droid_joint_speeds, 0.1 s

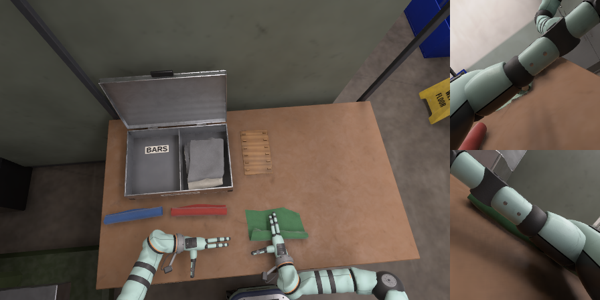R joints 63 29 -85 102 20 -97 144, 514 -2 816, 46 18 -87, 89 -13 45, 81, tips 103 3 28, 22 120 82, 6 130 84. L joints 66 67 -83 74 -33 76 61, 483 230 876, -18 -50 -85, -15 87 -47, 81, tips 103 -4 28, 23 -121 81, 4 -129 85. Torso joints 236. Base. Camera 489 180 1891, 34 -4 -94, -9 -100 0

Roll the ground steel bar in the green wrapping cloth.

[0.00, -0.01, -0.01, -0.05, -0.02, 0.05, -0.01, 0.00, 0.000, 0.000, 0.000, 0.000, 0.000, 0.000, -0.004, -0.016, 0.013, -0.01, -0.02, 0.00, -0.02, 0.00, 0.01, -0.01, 0.00, 0.000, 0.000, 0.000, 0.000, 0.000, 0.000, 0.000, 0.000, 0.000, 0.005, 0.000, 0.000, 0.00]
